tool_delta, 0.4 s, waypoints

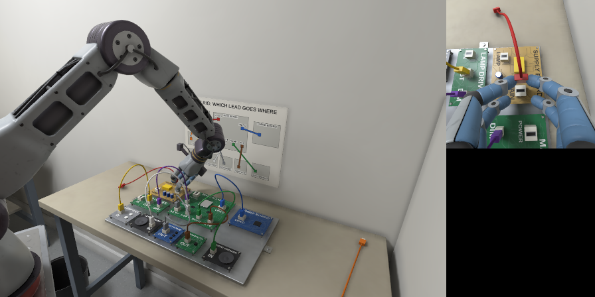R -151 463 849, -50 82 28, 49 0 87, 13, tips 18 -13 145, 18 16 145, -18 24 146, -18 -24 147. Base. Camera 531, 1 35 94, 100 -3 0

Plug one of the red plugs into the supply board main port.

R496500504500500500487t500534478i500452464m500500500r500500500 B500500500
